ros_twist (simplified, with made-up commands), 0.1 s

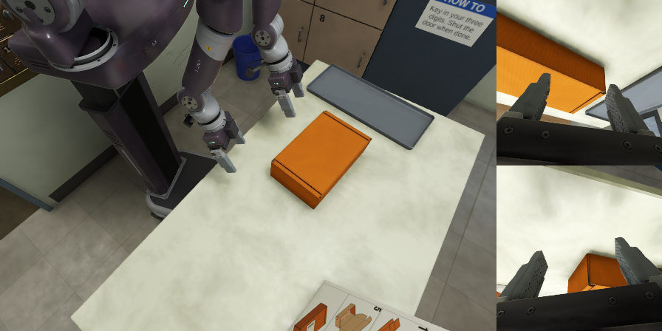R 330 -144 885, 40 -4 -92, -5 100 -7, 94. L 458 38 946, 43 -6 -90, 11 99 -1, 76. Base. Camera 491 -524 1519, -15 48 -86, 96 29 -1

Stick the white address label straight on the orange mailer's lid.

right_twist: {linear: {x: 0.051, y: -0.220, z: 0.081}, angular: {x: -0.47, y: -0.14, z: 0.31}}
right_gripper: {position: 0.094}
left_twist: {linear: {x: 0.073, y: -0.033, z: 0.022}, angular: {x: -0.06, y: -0.13, z: -0.66}}
left_gripper: {position: 0.067}
cmd_vel: {linear: {x: 0.000, y: 0.000}, angular: {z: 0.00}}
